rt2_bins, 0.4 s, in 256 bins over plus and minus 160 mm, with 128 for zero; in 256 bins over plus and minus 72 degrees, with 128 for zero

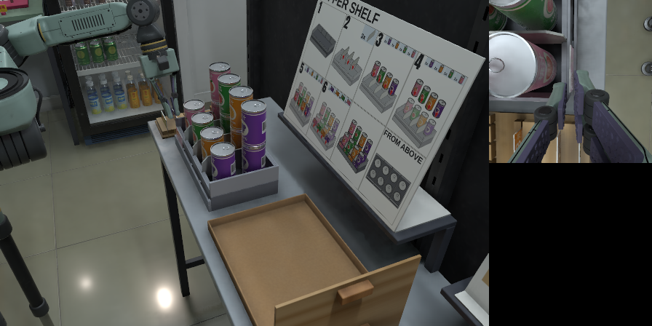R 568 204 112, 9 -31 -95, -100 -1 -10, 7. Base. Camera 385 -776 655, 29 75 -59, 93 -37 -1

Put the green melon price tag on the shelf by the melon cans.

0 123 204 119 128 136 128 225 128 128 128
